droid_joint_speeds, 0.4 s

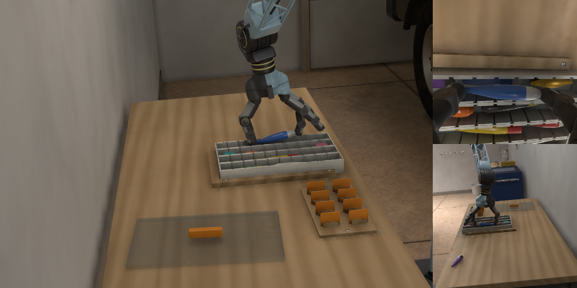R joints -18 83 -50 117 -86 -53 -73, 481 -218 57, -13 5 -99, -92 37 14, 102, tips 0 -67 176, 30 113 166, 0 59 178, -30 113 166. Torso joints 807. Camera 1319 1208 723, -39 -84 -38, -89 45 -7

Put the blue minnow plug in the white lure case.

[0.03, 0.06, 0.05, -0.05, 0.06, 0.03, -0.01, 0.43, 0.000, 0.000, 0.000, 0.000, 0.000, 0.000, 0.000, 0.000, 0.000, 0.000, 0.000, 0.000, 0.000]
